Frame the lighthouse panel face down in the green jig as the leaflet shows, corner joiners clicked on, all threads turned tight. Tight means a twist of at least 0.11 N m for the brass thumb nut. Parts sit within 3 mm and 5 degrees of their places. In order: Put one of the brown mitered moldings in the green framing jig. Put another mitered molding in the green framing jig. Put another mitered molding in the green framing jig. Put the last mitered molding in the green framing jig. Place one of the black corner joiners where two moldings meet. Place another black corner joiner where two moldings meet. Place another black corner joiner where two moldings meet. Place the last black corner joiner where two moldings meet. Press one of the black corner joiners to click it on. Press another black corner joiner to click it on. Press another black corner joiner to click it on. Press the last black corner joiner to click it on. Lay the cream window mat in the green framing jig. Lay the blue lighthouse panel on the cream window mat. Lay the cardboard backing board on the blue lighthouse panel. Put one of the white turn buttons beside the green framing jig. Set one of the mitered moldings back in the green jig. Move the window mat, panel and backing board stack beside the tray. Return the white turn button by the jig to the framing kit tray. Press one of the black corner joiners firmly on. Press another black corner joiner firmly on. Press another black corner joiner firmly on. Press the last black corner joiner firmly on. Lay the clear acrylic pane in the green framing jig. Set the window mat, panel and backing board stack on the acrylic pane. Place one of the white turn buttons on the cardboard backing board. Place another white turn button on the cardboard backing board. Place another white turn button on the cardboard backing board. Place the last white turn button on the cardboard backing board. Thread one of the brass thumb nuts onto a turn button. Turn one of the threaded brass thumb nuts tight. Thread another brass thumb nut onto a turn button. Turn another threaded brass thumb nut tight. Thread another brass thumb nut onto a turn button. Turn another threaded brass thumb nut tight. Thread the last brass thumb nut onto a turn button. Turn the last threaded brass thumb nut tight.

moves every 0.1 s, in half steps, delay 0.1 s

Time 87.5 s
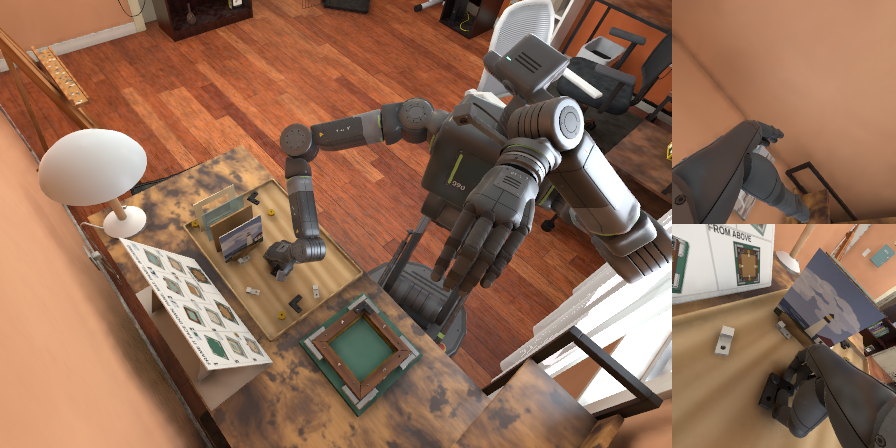C554 R475790409499600500418499557004t518533606i518561607m507544567r491540560l480539554e489705464 L543612314467581451546559567096t515512623i521394624m504394625r487393622l472396602e633634338

R506460500
R504434498500498500500
R508424494500496500500t501503499m500501499r499501499l500501499
R520434475500490500500
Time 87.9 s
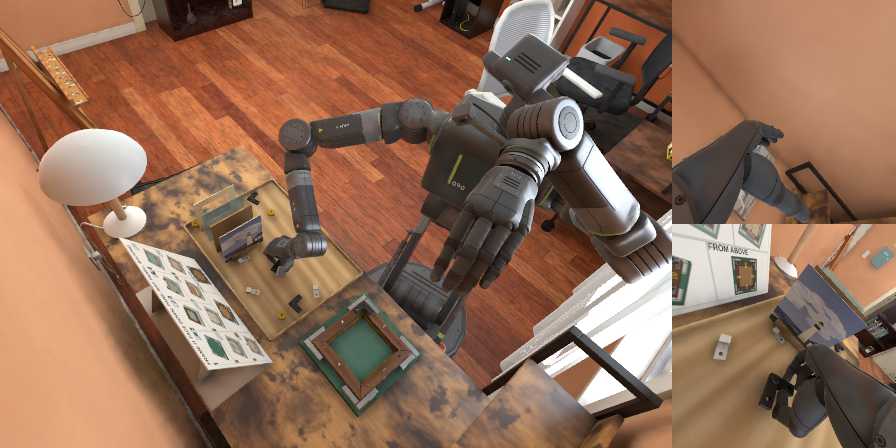C554 R476781409500600500417500556004t518533606i518560607m507544565r491541559l479540553e488703466 L543612314467581452546559567096t515512623i521394624m504394625r487393622l472396602e633634338

R535452448500480500500e496486468
R550472424500470500500t500504499r500501499e500496445
R559486408500464500500e506506429
R562494405500462500500e512512425
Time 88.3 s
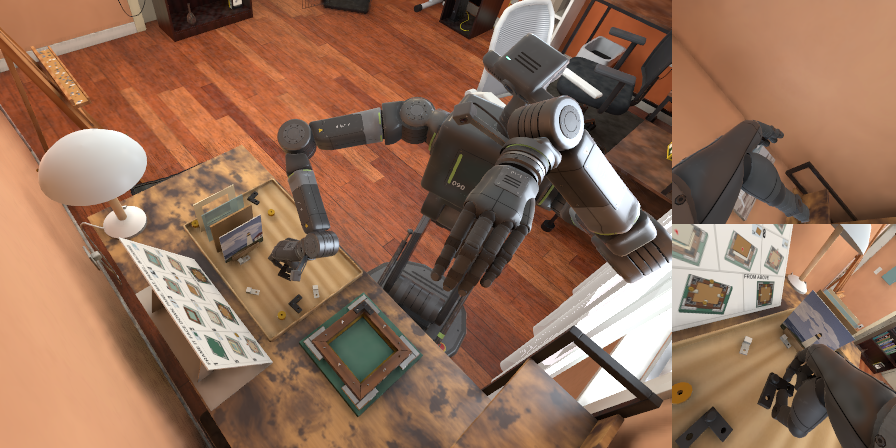C554 R484773395500600500408500540004t518533606i518560608m507545565r490542558l479541552e488700457 L543612314467581451546559567096t515512623i521394624m504394625r487393622l472396602e633634338

R564498402500460500500e516512424
R563496404500460500500e519510424
R564498405500460500500e523508422
R563498406499462502500e525506426
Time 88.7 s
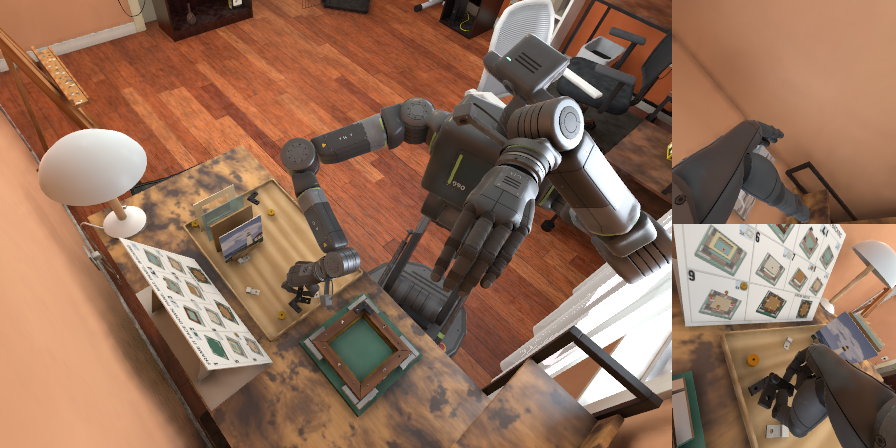C554 R495773378500600500401500517004t518533606i518560608m507545565r490542558l479541552e491702445 L543612314467581451546559567096t515512623i521394624m504394625r487393622l472396602e633634338

R563496404499462502500e529504427
R564496402497460500500e533504428
R563496404498460499500e536502431
R562498405500460500500e539498431
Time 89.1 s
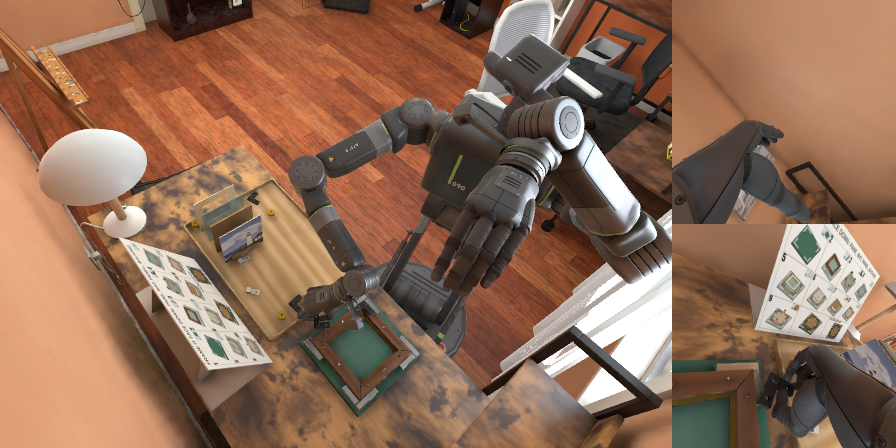C554 R509773356500600500401500486004t518533606i518560608m507545565r490542558l479541552e498703427 L543612314467581452546559567096t515512623i521394624m504394625r487393622l472396602e633634339

R562498405499462502500
R563496404499462502500
R563496406498462499500
R563496404498460499500e551496441
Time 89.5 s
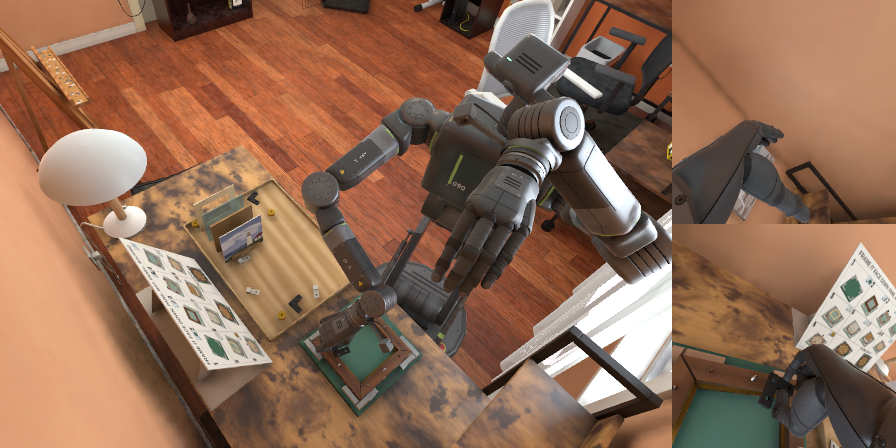C554 R519773339500600501407500464004t518533606i518560608m507545565r490542558l479541552e505703417 L543612314467581452546559567096t515512623i521394624m504394625r487393622l472396602e633634338

R562498405497460500500e554498444
R553508418497466500500e553502451
R537526445497478500500
R521532470497488500500
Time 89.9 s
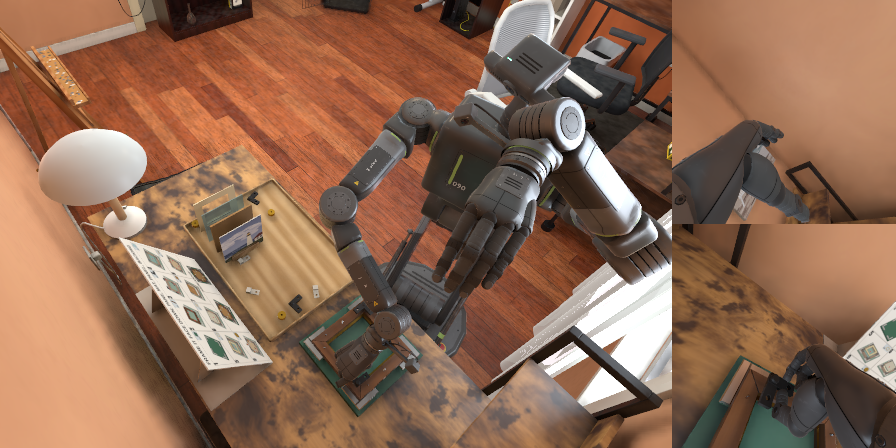C554 R531775320500600500420500440004t518533606i518560608m507545565r490542558l479541552e518704404 L543612314467581452546559567096t515512623i521394624m504394625r487393622l472396602e633634338

hold
R500504500500498500500
hold
R500498503
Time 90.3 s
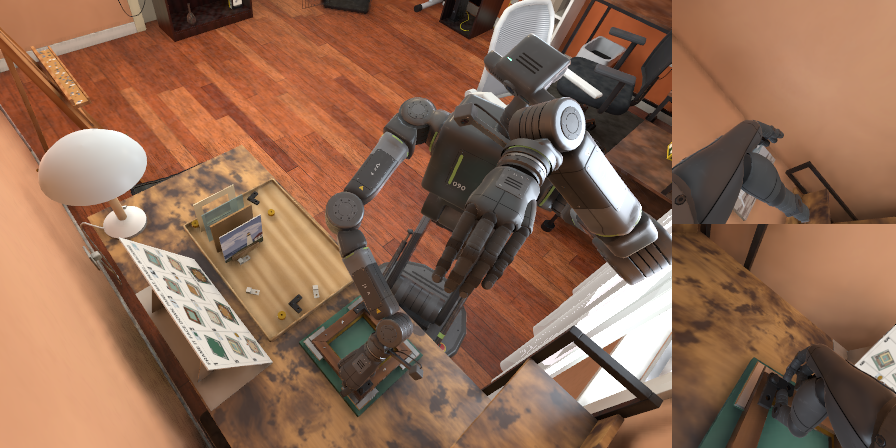C554 R532778319500600500421500438004t518533606i518560608m507545565r490542558l479541552e520705403 L543612314467581452546559567096t515512623i521394624m504394625r487393622l472396602e633634338

hold
R500502506496502499500
R499506507496504499500
R499510507496504499500
R502510504
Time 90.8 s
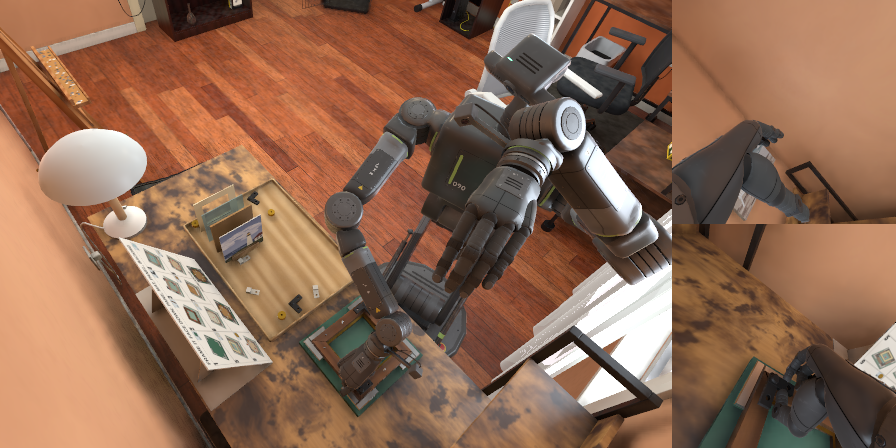C554 R532779319501600498420499440004t518533606i518560608m507545565r490542558l479541552e519706404 L543612314467581452546559567096t515512623i521394624m504394625r487393622l472396602e633634338

R500506503t499503499i501495498
hold
hold
hold
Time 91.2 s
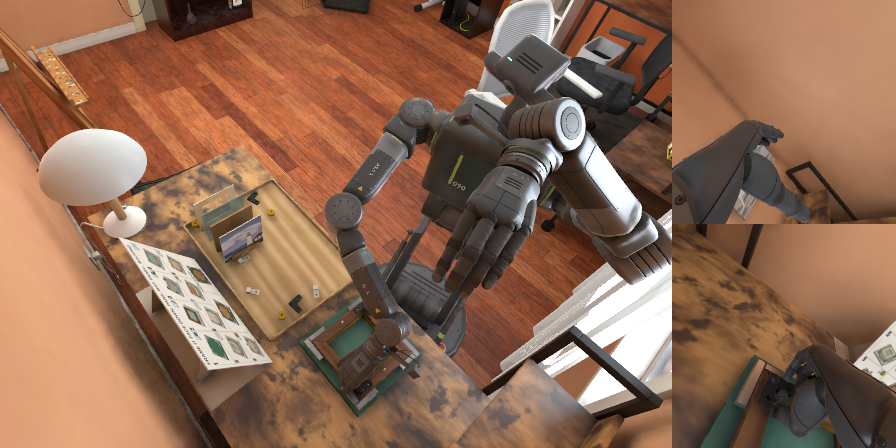C554 R532780319501600498420499440004t518533606i518560608m507545565r490542558l479541552e519707404 L543612314467581452546559567096t515512623i521394624m504394625r487393622l472396602e633634338

Rt500502499i501498499
Rt500501500i499500500
Rt500499500i500501500
Rt500498500i500502500
Rt500497501i500502500
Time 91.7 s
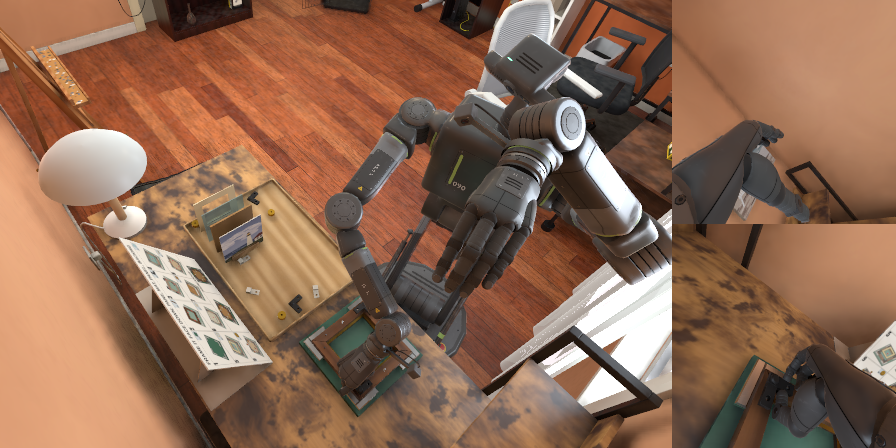C554 R532780319501600498420499440006t518532607i518561608m507545565r490542558l479541552e519707404 L543612314467581452546559567096t515512623i521394624m504394625r487393622l472396602e633634338

Rt500496501i500503500
R502498501t500497500i499504500m500499504r500499502l500499502
Rm500500506r500497503l500499503
Rt499498499m500499507r500499506
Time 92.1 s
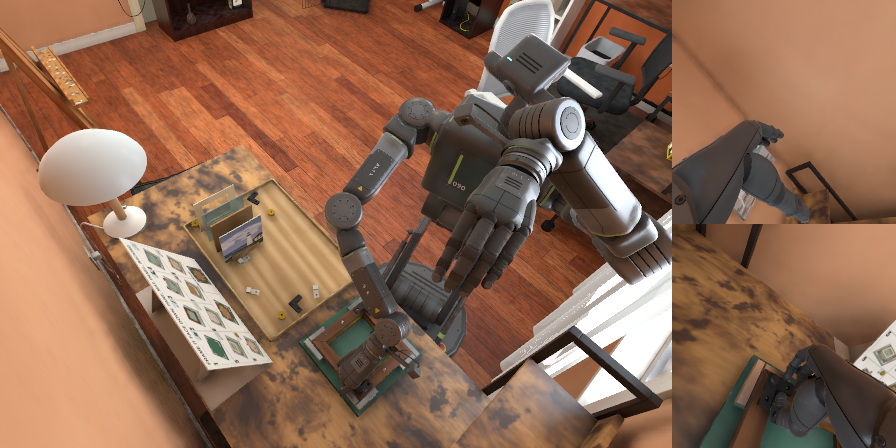C554 R532780319501600498420499440011t518528607i518565608m507544567r490541559l479540553e519707404 L543612314467581452546559567096t515512623i521394624m504394625r487393622l472396602e633634338

Rt500499500i500501500m500500505
Rl500500502
Rm500500502r500500502
Rr500500502l500500502
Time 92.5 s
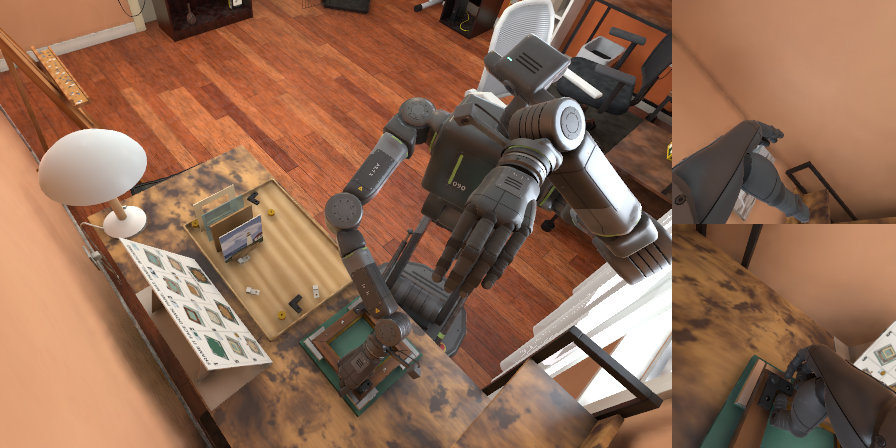C554 R532780319501600498420499440013t518527607i517567608m507544573r490540564l478540557e520707404 L543612314467581452546559567096t515512623i521394624m504394625r487393622l472396602e633634338

Rl500500502
Rr500500501
R500494503
R496468507500496500500l501500501
R491446516500488500500t500499500i500501500
R479454530500476500500e444464534
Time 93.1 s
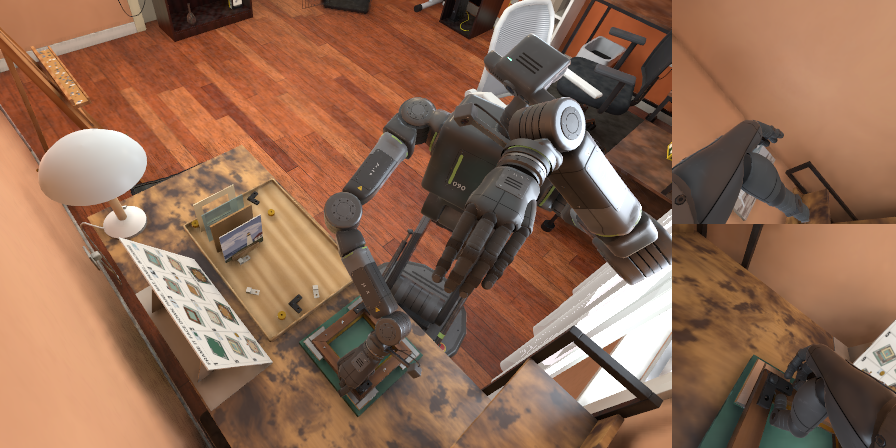C554 R532777320501600498421499439013t518527607i517567608m507543574r490540566l479540559e516704406 L543612314467581452546559567096t515512623i521394624m504394625r487393622l472396602e633634338

R470480543502466501500e438474550
R465496552502462501500l500499501e436482561
R468498552500460500500
R468498552500460500500
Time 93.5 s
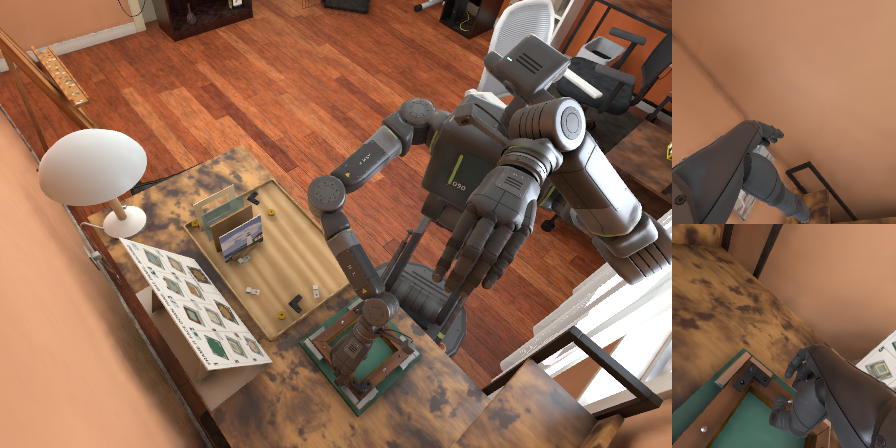C554 R526773328500600498437499422014t518526607i517568608m507543574r490540566l479539560e504700417 L543612314467581452546559567096t515512623i521394624m504394625r487393622l472396602e633634338

R468496552500460500500
R468496552500460500500
R468498552500460500500
R468498552500460500500e466472560
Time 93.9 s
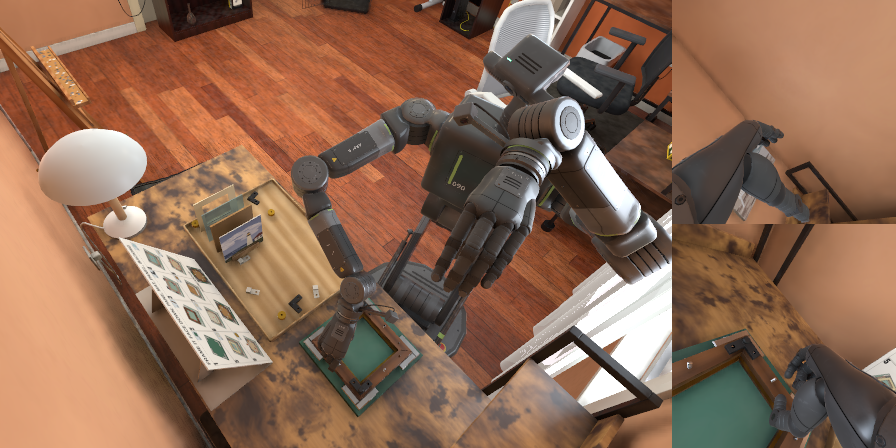C554 R519773338500600499461499408014t518526607i517568608m507543574r490540566l479539560e495697431 L543612314467581452546559567096t515512623i521394624m504394625r487393622l472396602e633634338

R469498550501460498500
R467498550501460498500
R468500552502460501500
R469498550502460501500
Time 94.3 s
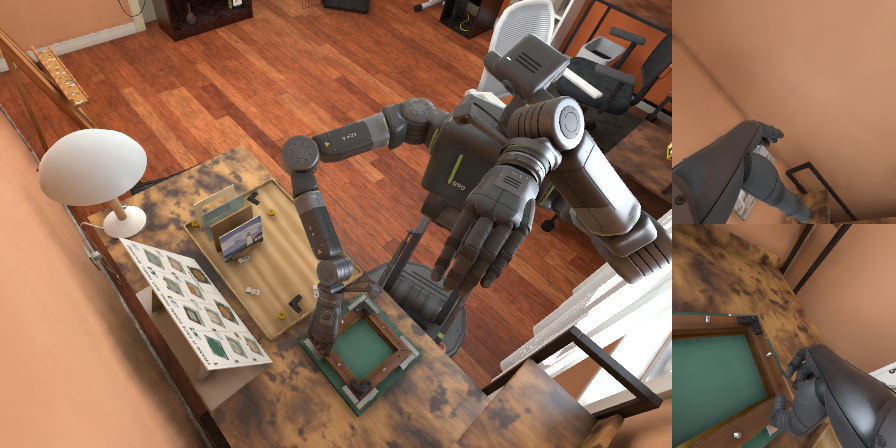C554 R514773347501600499485500401014t518526607i517568608m507543574r490540566l479539560e490692439 L543612314467581452546559567096t515512623i521394624m504394625r487393622l472396602e633634338

R471496549500460500500
R469496547500462500500
R468498546499464502500
R468498546500462503500
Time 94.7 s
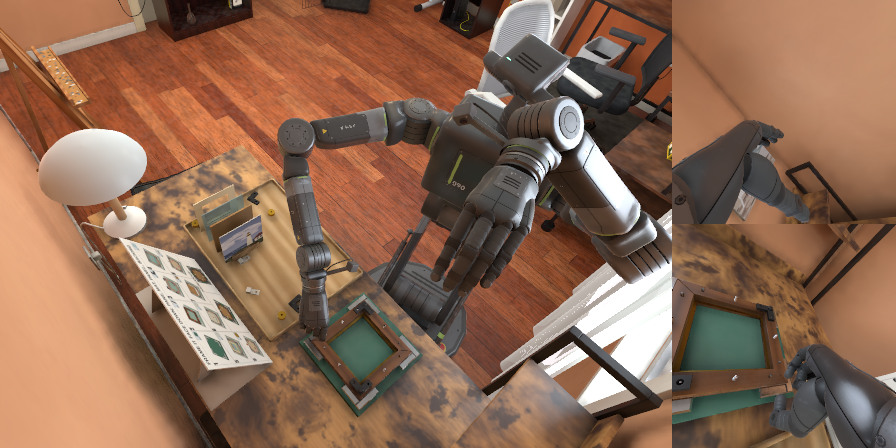C554 R506773358501600500515500401014t518526607i517568608m507543574r490540566l479539560e487683448 L543612314467581452546559567096t515512623i521394624m504394625r487393622l472396602e633634338

R469498547502462501500
R469498550500460500500
R471498552500458500500
R469498550500458500500
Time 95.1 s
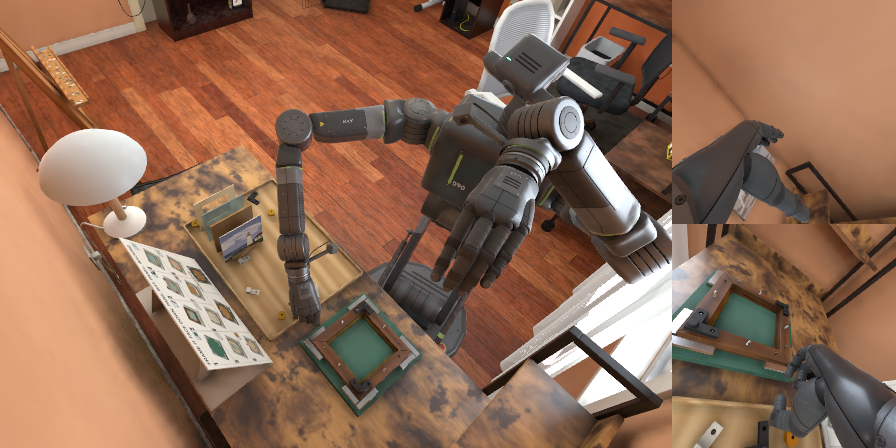C554 R499773368500600500540500408014t518526607i517568608m507543574r490540566l479539560e486689458 L543612314467581452546559567096t515512623i521394624m504394625r487393622l472396602e633634338

R469498550502458501500
R469500550500458503500
R471504549499460502500
R477526538500470500500
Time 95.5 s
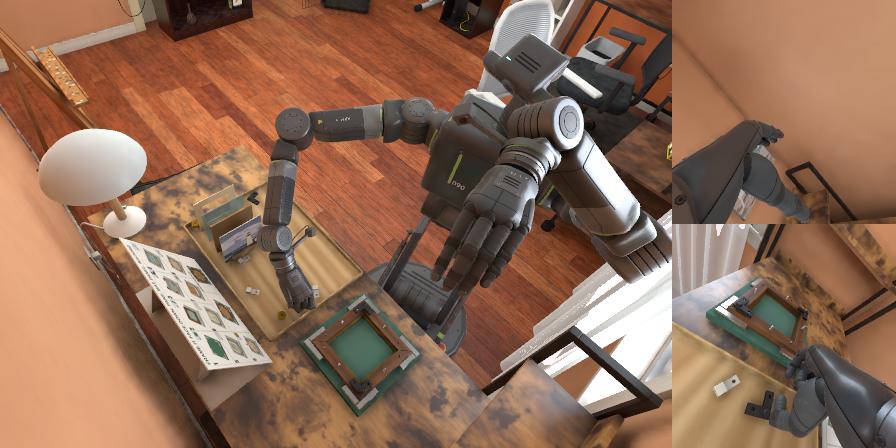C554 R493773378500600500565500424014t518526607i517568608m507543574r490540566l479539560e486693464 L543612314467581452546559567096t515512623i521394624m504394625r487393622l472396602e633634338

R490550521500484500500
R499546507
R502522501
hold
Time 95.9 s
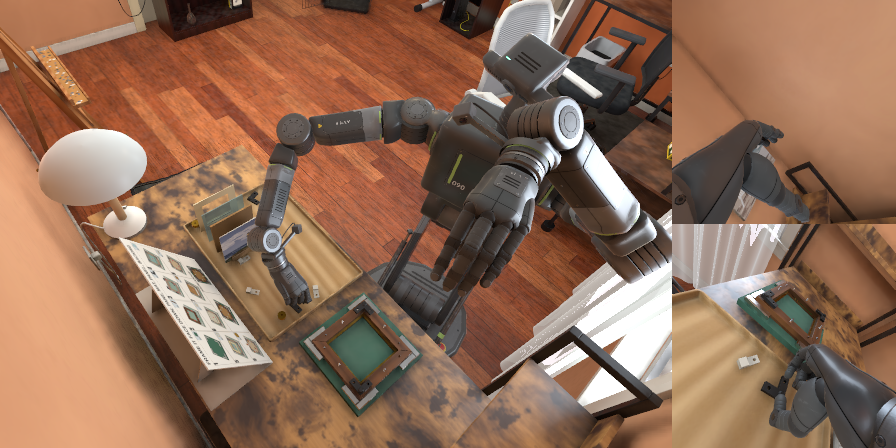C554 R490781382500600500573500431014t518526607i517568608m507543574r490540566l479539560e487697463 L543612314467581452546559567096t515512623i521394624m504394625r487393622l472396602e633634338

hold
hold
hold
R503514500e501504490
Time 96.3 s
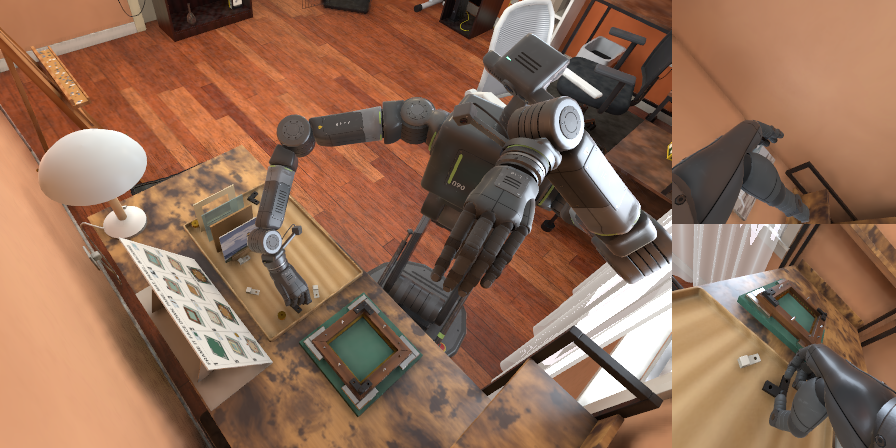C554 R491781382500600500572500431014t518526607i517568608m507543574r490540566l479539560e487697463 L543612314467581452546559567096t515512623i521394624m504394625r487393622l472396602e633634338

R504530498e503512484
R504536498
R504532501
R504524501500498500500
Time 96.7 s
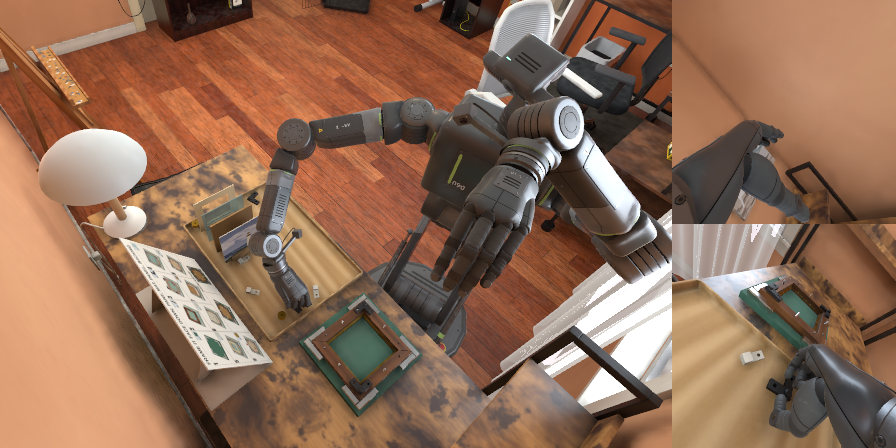C554 R491786382500600500572500431014t518526607i517568608m507543574r490540566l479539560e488699460 L543612314467581451546559567096t515512623i521394624m504394625r487393622l472396602e633634338

R502516501
hold
R502502501
Rt499500500
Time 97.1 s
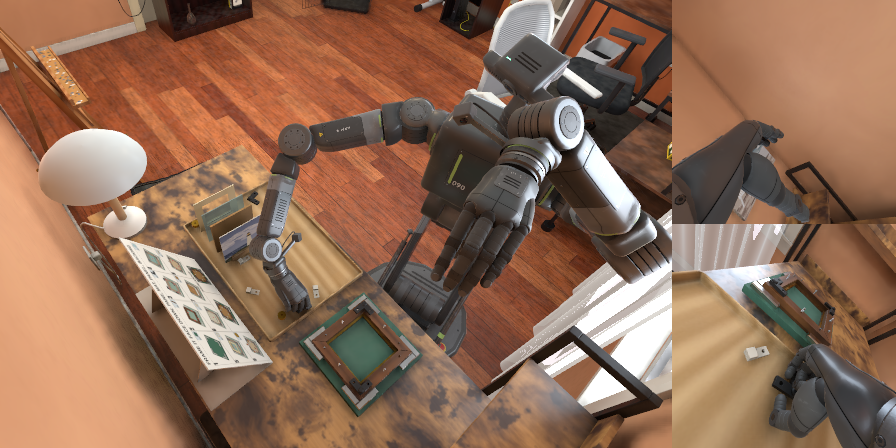C554 R491790382500600500573499432014t518526607i518567607m507543574r490540566l479539560e488701459 L543612314467581451546559567096t515512623i521394624m504394625r487393622l472396602e633634338

Rt500505500i500495500
hold
hold
Ri501496500
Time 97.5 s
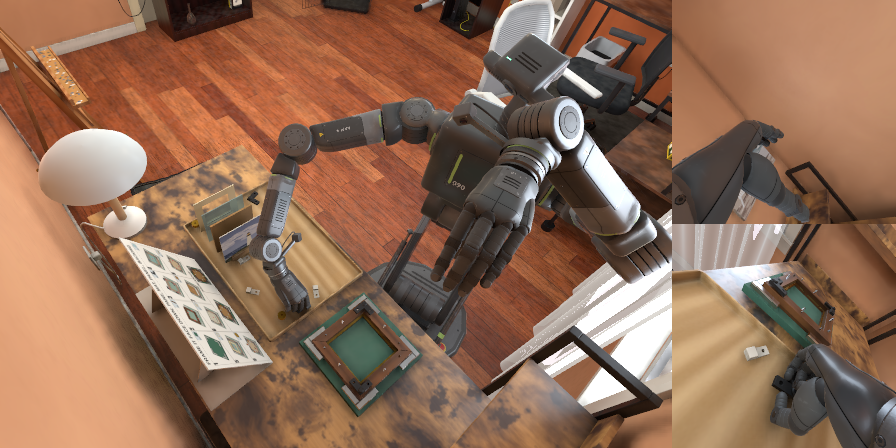C554 R491790382500600500573500432008t518530606i518563607m507543574r490540566l479539560e488702459 L543612314467581451546559567096t515512623i521394624m504394625r487393622l472396602e633634338

Rt500502500i501496500
Rt500502500i500496501
Rt500501500i500501500
Rt500501499i500499499m500500499r500500499l500501499
Rt500503499i500498499m500500497r500500497l501500497
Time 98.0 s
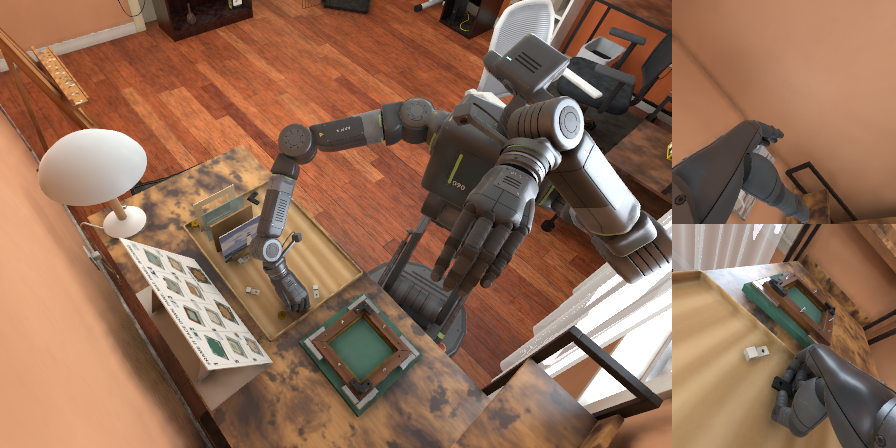C554 R491790382500600500573500432005t518532606i518560607m507543574r490540566l479539560e488702459 L543612314467581452546559567096t515512623i521394624m504394625r487393622l472396602e633634338

Rt500502499l501500497
Rt500502499i500496499m500500497r500500497l501500497
Rt500502499m500500497r500500497l500500497
hold
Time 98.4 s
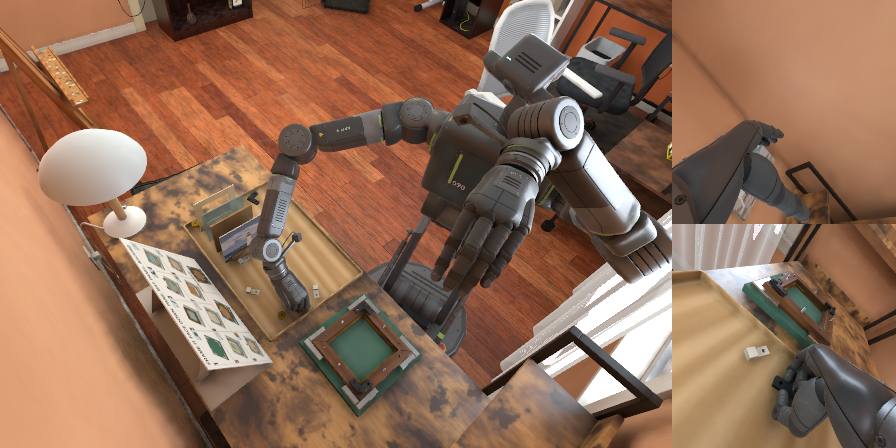C554 R491790382500600500573499432004t518533606i518560607m507544570r490540562l479539556e488702459 L543612314467581451546559567096t515512623i521394624m504394625r487393622l472396602e633634338

Rm500500497r500500497l500501498
hold
R502496501m500500497r500501498l500501498
R502472501
R505446497
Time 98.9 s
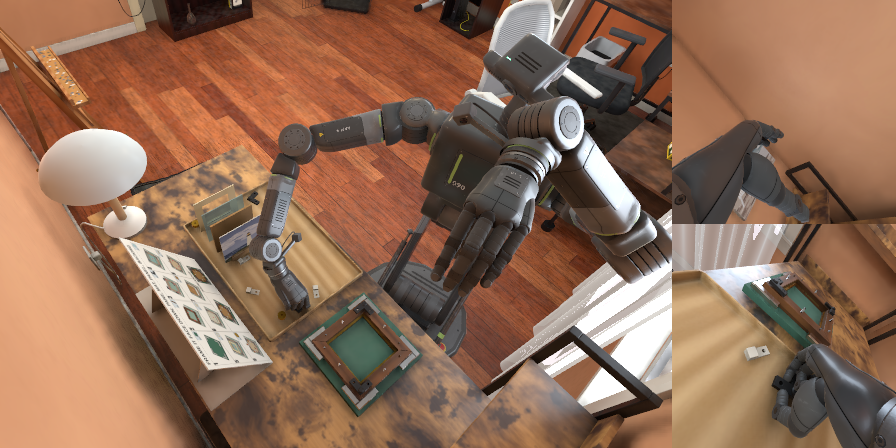C554 R491790382500600500573499432004t518533606i518560607m507544567r490540559l479540553e488702459 L543612314467581451546559567096t515512623i521394624m504394625r487393622l472396602e633634338

R516434479499504502500m500501499r499501499l500501499
R530444460500508500500e495470488
R545466436500512500500e498480456
R558486415500516500500
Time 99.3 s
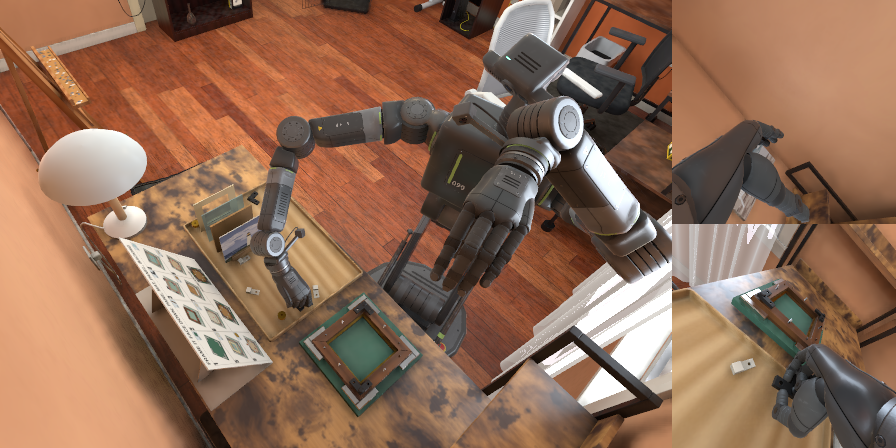C554 R494778376500600500570500429004t518533606i518560607m507545565r490542558l478541552e487695457 L543612314467581451546559567096t515512623i521394624m504394625r487393622l472396602e633634338

R564496405500518500500
R564498405500518500500
R558496415500514500500e519498424
R549496431500512500500e518494434
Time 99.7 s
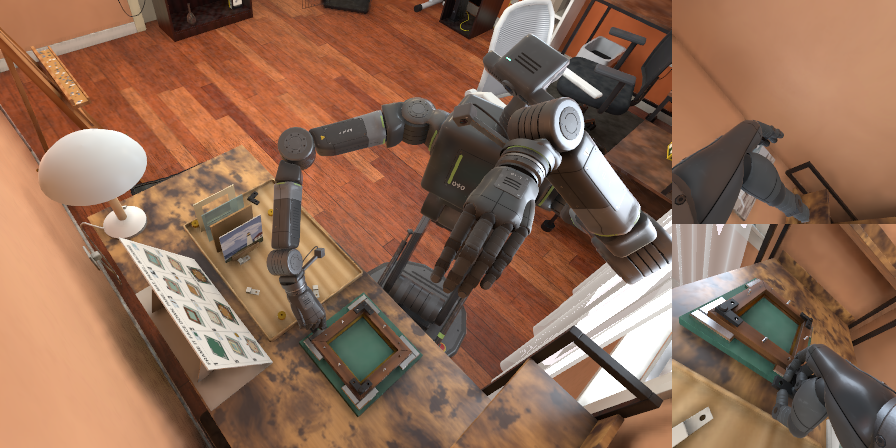C554 R506778358500600500562500421004t518533606i518560607m507545565r490542558l478541552e490695442 L543612314467581452546559567096t515512623i521394624m504394625r487393622l472396602e633634338

R530496460
hold
hold
hold
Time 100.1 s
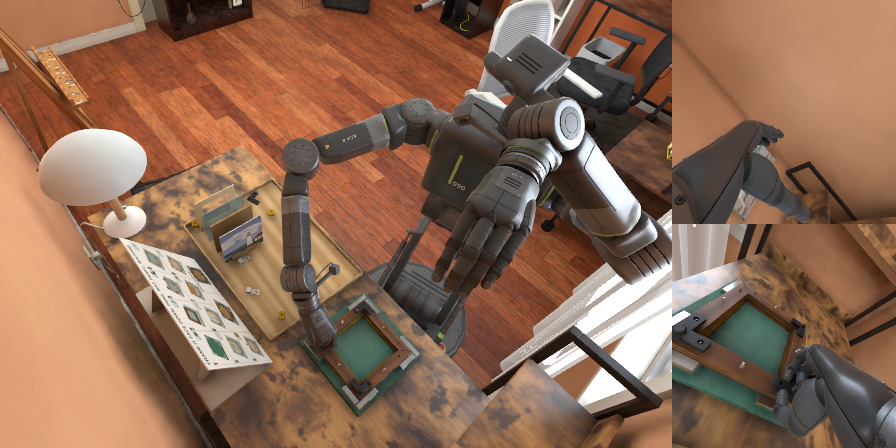C554 R511778350500600500558500419004t518533606i518560607m507545565r490542558l478541552e491695437 L543612314467581452546559567096t515512623i521394624m504394625r487393622l472396602e633634338

R503502503500498497500
R503508503500498494500
R503510503501498496500
R502510501
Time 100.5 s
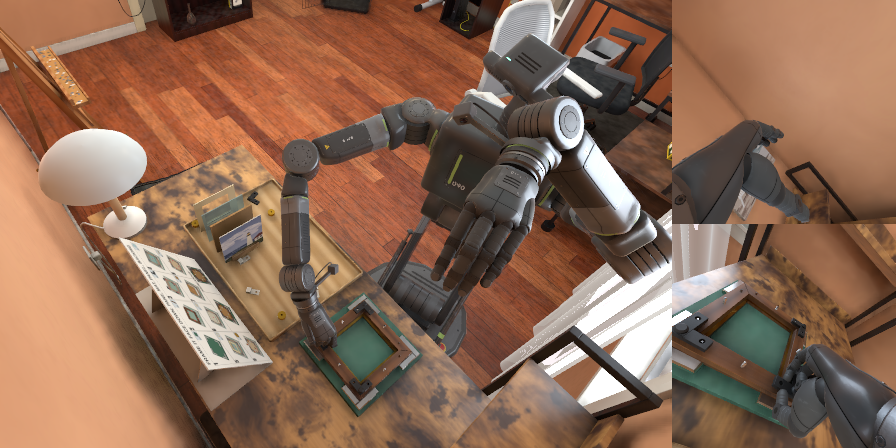C554 R511779351503600500559499419004t518533606i518560607m507545565r490542558l478541552e492697438 L543612314467581451546559567096t515512623i521394624m504394625r487393622l472396602e633634338

R502508501
hold
hold
hold
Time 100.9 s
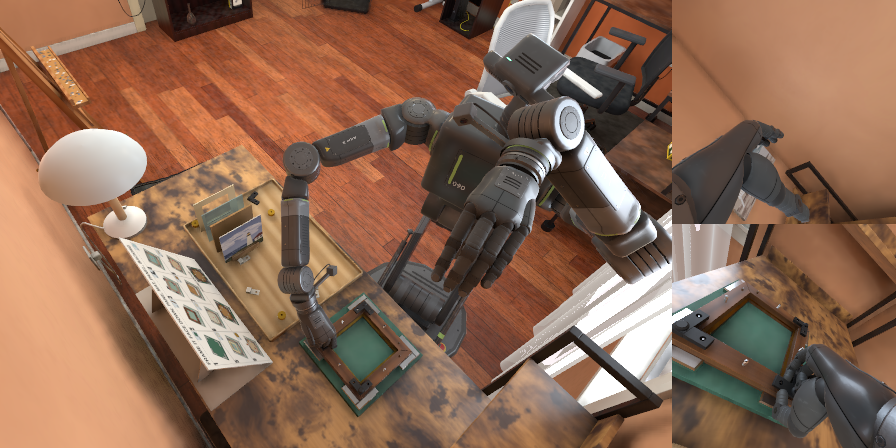C554 R511780351503600501559499420004t518533606i518560607m507545565r490542558l478541552e492698437 L543612314467581452546559567096t515512623i521394624m504394625r487393622l472396602e633634338

R502490501
R502484501
R502486501
hold
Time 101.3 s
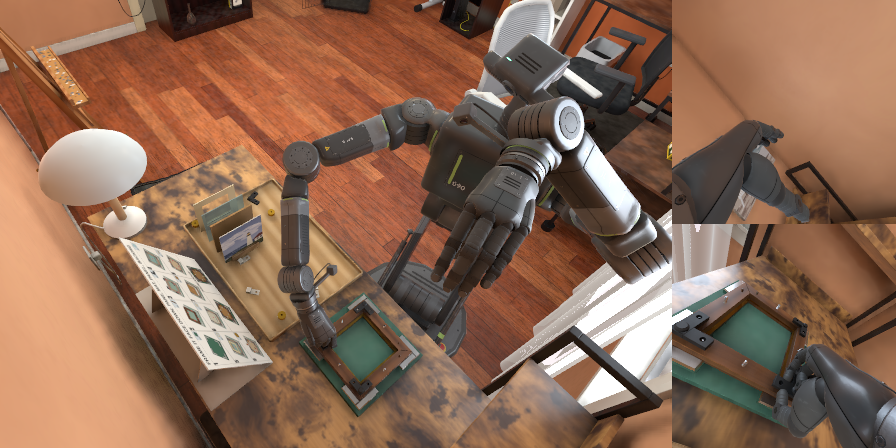C554 R511779351503600501559499420004t518533606i518560607m507545565r490542558l478541552e492697437 L543612314467581452546559567096t515512623i521394624m504394625r487393622l472396602e633634338

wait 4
R503496500
hold
hold
R506500500503496503500
R506504500506494505500
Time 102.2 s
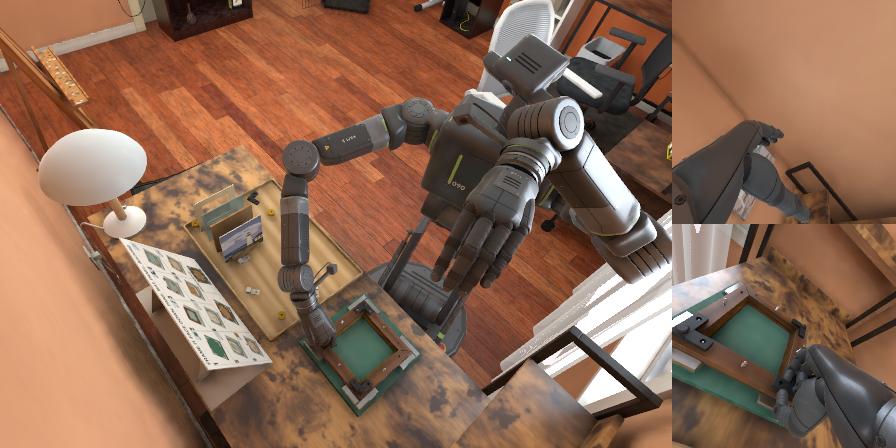C554 R511778351503600501559499420004t518533606i518560607m507545565r490542558l478541552e492696438 L543612314467581452546559567096t515512623i521394624m504394625r487393622l472396602e633634338

R504508498
R503510500
hold
hold
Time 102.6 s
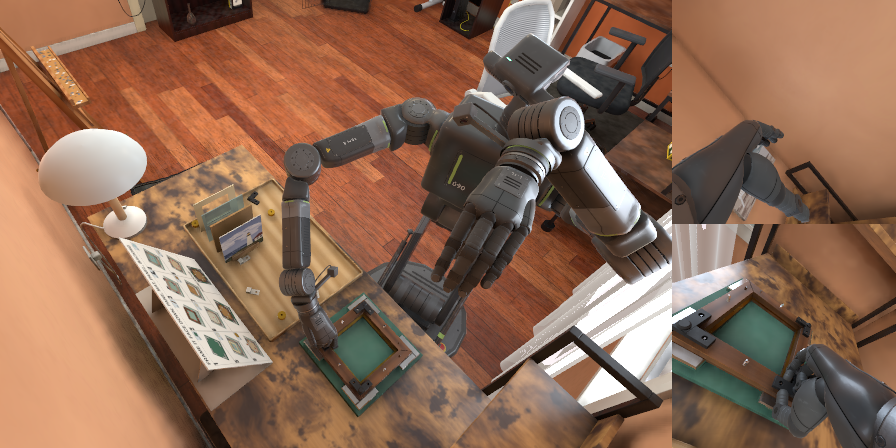C554 R511780351501600503561502421004t517533606i518560607m507545565r490542558l478541552e493697435 L543612314467581452546559567096t515512623i521394624m504394625r487393622l472396602e633634338

R502500501
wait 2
Rt500501500i501498499
Rt500500501i500500501
Rt500499500i500501500
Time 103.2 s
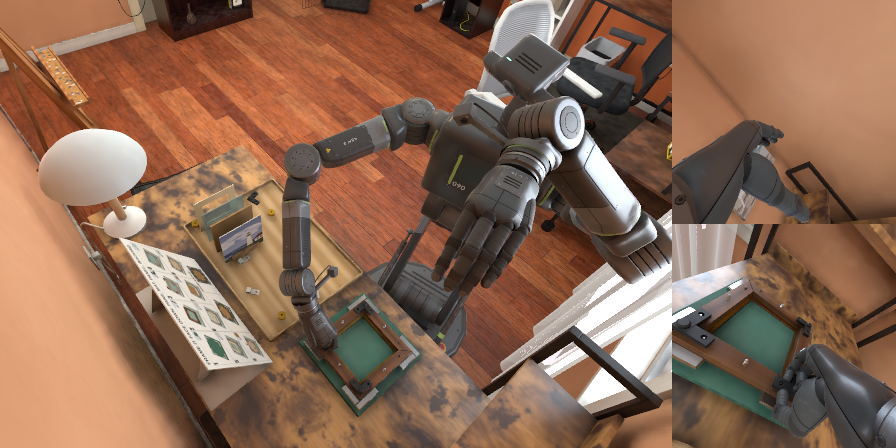C554 R511780351501600503561502421004t517533606i518560607m507545565r490542558l478541552e493697435 L543612314467581451546559567096t515512623i521394624m504394625r487393622l472396602e633634338

Rt500498499i499502500
Rt500497500i499503500
Rt500497500i499503500
Rt500497500i499505501
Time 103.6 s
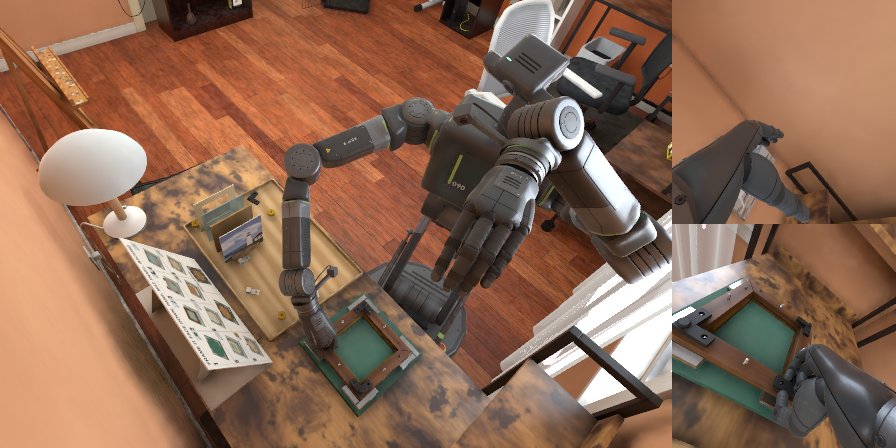C554 R511781351501600503561502421008t517530606i518562606m507545565r490542558l478541552e493697435 L543612314467581452546559567096t515512623i521394624m504394625r487393622l472396602e633634338

Ri499505501
hold
R503498500i499503501
hold
